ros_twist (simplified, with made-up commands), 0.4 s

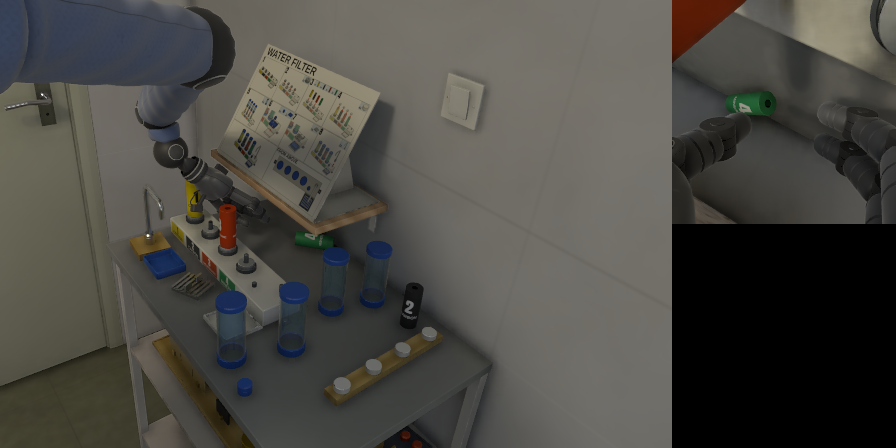R 973 -104 88, 44 -56 -70, 38 82 -42, 56, tips 0 -40 177, 15 38 178, -15 38 178. Base. Camera -124 -708 814, 81 28 -51, 37 -92 8

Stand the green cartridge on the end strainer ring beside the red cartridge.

twist: {linear: {x: 0.045, y: -0.032, z: -0.033}, angular: {x: -0.23, y: -0.14, z: 0.09}}
gripper: {position: 0.056}
thumb: {thumb_x: 0.000, thumb_y: 0.000, thumb_z: 0.000}
index: {index_x: 0.000, index_y: 0.000, index_z: 0.000}
middle: {middle_x: 0.000, middle_y: 0.000, middle_z: 0.000}
cmd_vel: {linear: {x: 0.000, y: 0.000}, angular: {z: 0.000}}
